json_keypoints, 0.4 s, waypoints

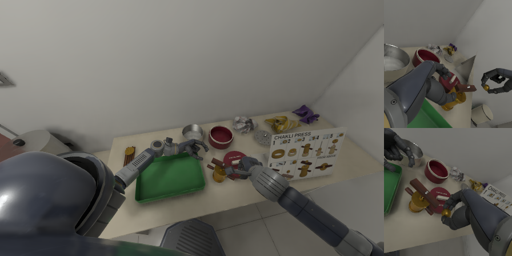R 396 -103 195, 0 0 -100, 100 10 0, 19, tips 15 30 124, 24 62 125, 6 65 125, -10 41 57, -22 41 52. L 444 89 171, -15 -94 -30, -99 16 0, 44, tips 15 -17 124, 24 -76 125, 7 -76 125, -10 -40 66, -22 -39 60. Base. Head 20 49. Camera 106 27 761, 62 23 -75, 35 -94 0
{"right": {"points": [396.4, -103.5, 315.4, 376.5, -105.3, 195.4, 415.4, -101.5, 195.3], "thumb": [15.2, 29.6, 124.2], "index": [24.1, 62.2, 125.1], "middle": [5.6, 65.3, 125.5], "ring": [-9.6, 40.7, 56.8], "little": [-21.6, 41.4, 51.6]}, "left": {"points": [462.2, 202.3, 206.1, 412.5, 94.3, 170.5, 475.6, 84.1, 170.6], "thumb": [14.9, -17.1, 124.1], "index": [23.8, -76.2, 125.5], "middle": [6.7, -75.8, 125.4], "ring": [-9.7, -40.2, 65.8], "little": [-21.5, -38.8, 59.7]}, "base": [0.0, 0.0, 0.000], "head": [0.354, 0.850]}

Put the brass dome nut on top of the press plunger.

{"right": {"points": [424.9, -38.1, 328.6, 415.1, -45.7, 208.6, 433.6, -29.7, 208.6], "thumb": [16.2, 47.4, 119.1], "index": [22.4, 54.5, 122.1], "middle": [5.5, 55.7, 122.0], "ring": [-10.6, 42.7, 55.8], "little": [-21.6, 41.4, 50.6]}, "left": {"points": [462.7, 202.6, 205.9, 412.9, 94.6, 170.3, 476.2, 84.3, 170.4], "thumb": [15.1, -16.8, 124.0], "index": [23.8, -76.3, 125.5], "little": [-21.3, -38.8, 59.8]}}
